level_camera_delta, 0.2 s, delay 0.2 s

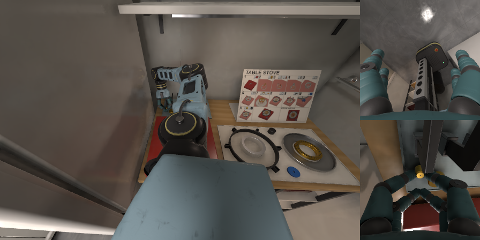R -90 513 609, 13 96 -26, 99 -13 2, 10, tips 19 -13 131, 19 13 131, -19 6 130, -19 -5 130. L -160 263 -524, 4 100 -7, -76 8 65, 112, tips 19 66 131, 19 -66 131, -19 -66 131, -19 66 131. Base. Head -83 45. Camera 1396, 0 71 70, 100 0 0

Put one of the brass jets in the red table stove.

R571432468500500500490t500512495i500481491m500485492r500515492 L500500500500500500500 B500500500
